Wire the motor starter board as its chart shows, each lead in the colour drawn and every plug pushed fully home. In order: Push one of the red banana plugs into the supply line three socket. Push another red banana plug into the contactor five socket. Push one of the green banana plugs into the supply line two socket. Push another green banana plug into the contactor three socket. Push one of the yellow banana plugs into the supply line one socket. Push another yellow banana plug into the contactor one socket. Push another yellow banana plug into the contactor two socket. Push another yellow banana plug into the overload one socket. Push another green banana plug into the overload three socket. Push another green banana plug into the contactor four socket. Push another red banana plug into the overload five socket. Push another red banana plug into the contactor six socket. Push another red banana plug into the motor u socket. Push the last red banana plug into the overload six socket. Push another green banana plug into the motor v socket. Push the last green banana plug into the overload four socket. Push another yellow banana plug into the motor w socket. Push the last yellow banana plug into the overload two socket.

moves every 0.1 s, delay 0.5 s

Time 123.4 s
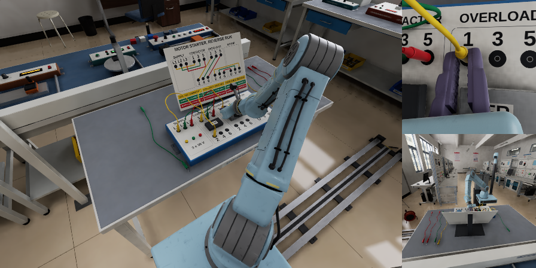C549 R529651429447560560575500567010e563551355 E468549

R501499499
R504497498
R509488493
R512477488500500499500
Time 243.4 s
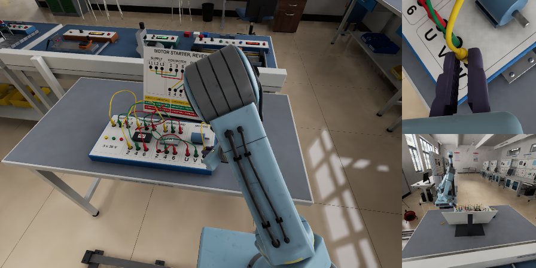C550 R506645360438560550561499579010e509541315 E508550

R500511501
hold
R500504500
R500501500
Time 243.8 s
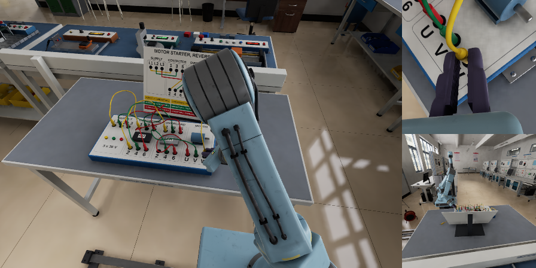C550 R506648360437560550561499579010e508543318 E508550

R500502500
R500504500
hold
hold
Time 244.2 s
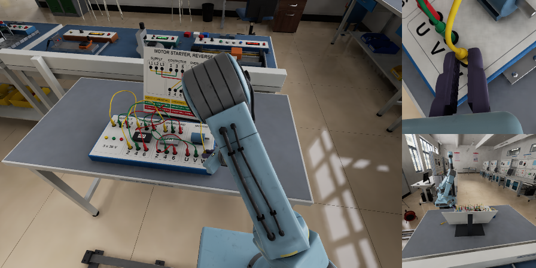C550 R506650360437559550561499579010e507546321 E508550

R500504500499500499510
R500504500499500499509
hold
hold
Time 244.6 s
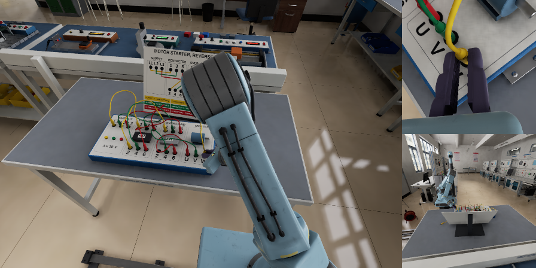C550 R506650360437559550561499579010e507546320 E508550

R501499500
R502498500
R506493497
R512484493
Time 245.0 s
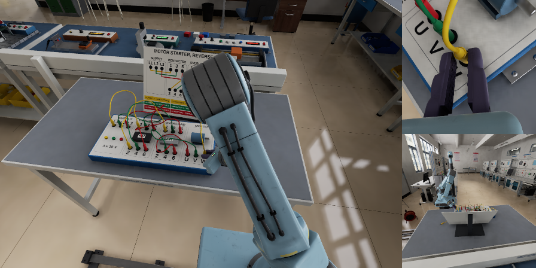C550 R506651360437560550562499579018e507546320 E508550

R516473492499495501500e524475486
R518463493499486501500e536469482
R516462496500477500500
R512467498500471500500
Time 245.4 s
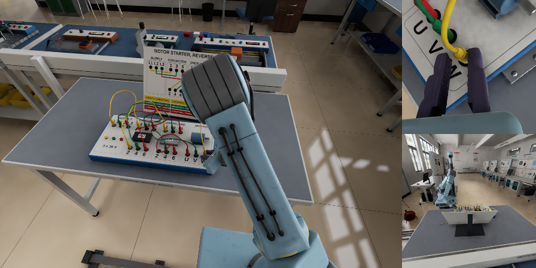C550 R506651360437560549561499579019e507546320 E508550

R509475501500469500505
R508477502500468500500
R507478502500468500500
R507478503500468499500
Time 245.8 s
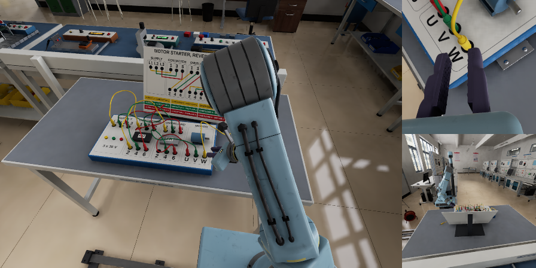C550 R512640357433560543554500584019e517536315 E508550

R508478504500468498500
R508479505501468496500
R509482506503469493500e502503506
R510484507505471491500e498503504
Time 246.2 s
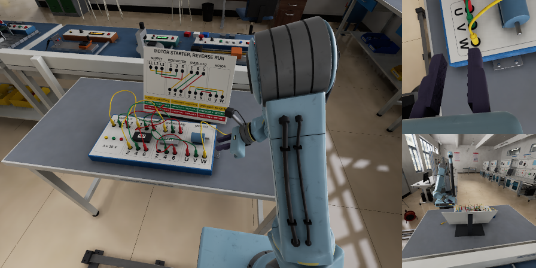C550 R517628357421560510512500599024e531530313 E508550

R511487509507471489500
R513492511509472489500
R514497512511473490500
R514501513512472491500
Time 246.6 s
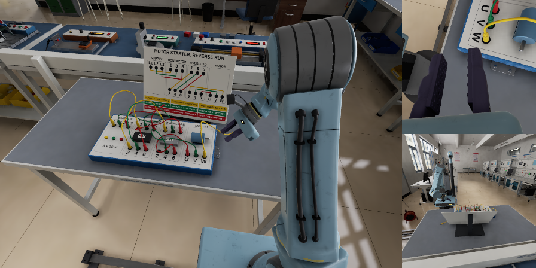C550 R520618358427563473465500594024e537531315 E508550

R513505513513472492500
R513509512514472493500
R513511511515472494534
R512512511515473496500
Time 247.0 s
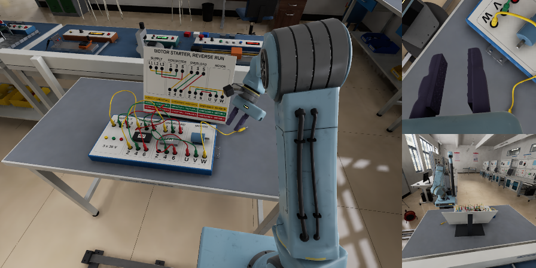C550 R525613362454576454429500571024e536532317 E508550

R511515510516473498500
R511518510518474499500
R511521510520478501500
R511524510522484503500
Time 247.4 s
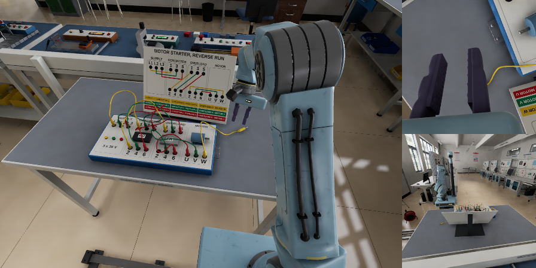C550 R531614367480587455409500540024e534532317 E508550

R511528509523489504500e504494492
R510533509522494504500
R509537508519498503500
R508534506512501502500
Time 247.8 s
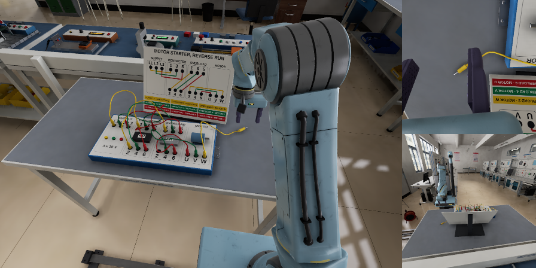C550 R536620372500596472400500500057e534530314 E508550

R505524503
R502513501501501501500
R501504500
hold
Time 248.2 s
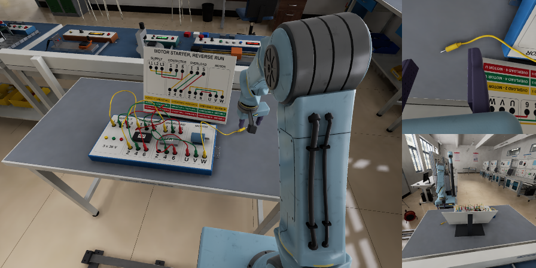C550 R541632377498600507403500476058e537528312 E508550

hold
R499488507501507500466
R498476514502514500500
R496475519502522500500
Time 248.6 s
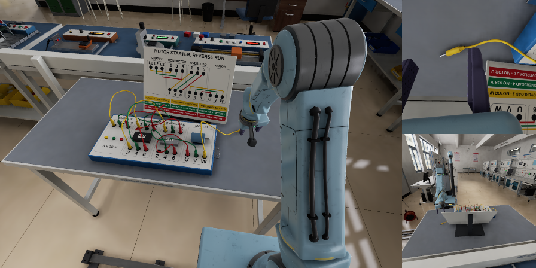C550 R543643379496598517403500476058e540531316 E508550

R496481522502528500500
R496489525502532500500
R496497525502532500500
R496508524502532499500
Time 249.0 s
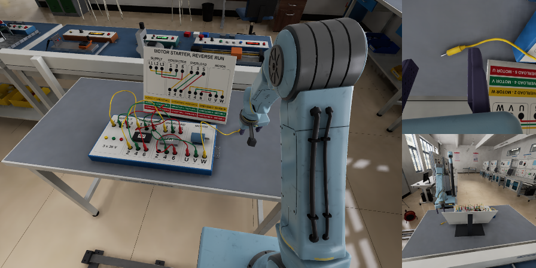C550 R543641380497598518402500481057e539530316 E508550

R497517521503532498500
R498522517503532498500
R499525515502532499500
R499528512502530498500e468539518
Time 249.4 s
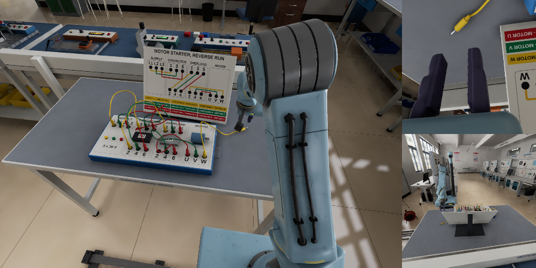C550 R542633389504598522402500520024e529532315 E508550

R500530510501526498500e472540517
R499527507501517499500
R501523505501508500500
R500513501
